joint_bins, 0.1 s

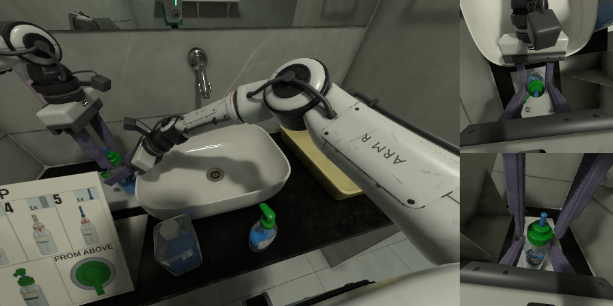R joints 103 -8 -131 61 19 24 -87, 548 243 94, 11 84 -54, 99 -13 0, 59. L joints 116 33 -112 75 -68 89 126, 545 225 164, 0 0 -100, -100 4 0, 56. Torso joints 241. Base. Camera 151 -22 460, 72 -19 -67, -26 -97 0

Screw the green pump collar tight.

128 128 128 128 128 128 128 97 129 126 126 125 131 128 161 111 128 128 128 128
